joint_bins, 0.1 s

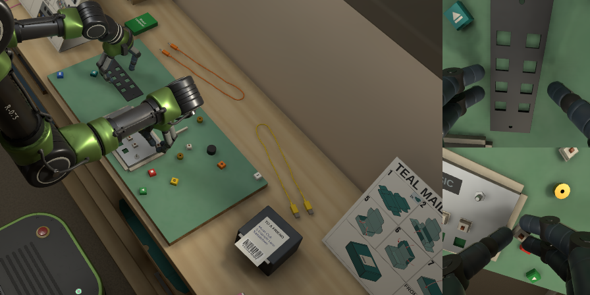R joints -2 3 86 35 -106 67, 450 -150 84, 1 -1 -100, 50 -87 2, 6, tips 0 -12 145, 12 12 146, -12 12 146. L joints -11 -1 85 -10 -45 -165, 514 151 55, 0 0 -100, 100 -1 0, 60, tips 0 39 145, 12 -38 146, -12 -38 147. Torso joints 804. Base. Camera -6 -851 1215, 42 42 -80, 80 -60 10

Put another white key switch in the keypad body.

121 118 138 129 153 159 0 128 128 128 128 128 128 128 128 128 128 128 128 128 128 128 123 128 128 128 128 128 128 128 128 128 128 128 128 128
